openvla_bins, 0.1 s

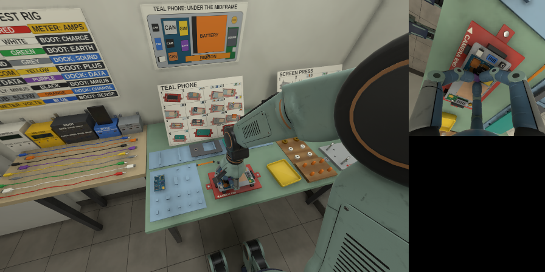R 103 180 618, 0 70 71, -25 -69 68, 13, tips 0 -14 133, 12 7 133, -13 8 134. Base. Head -14 46. Camera 1396, 0 -70 -72

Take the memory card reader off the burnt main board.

128 125 127 128 128 128 0 128 128 128 128 128 128 128 128 128 128 128 128 128 128
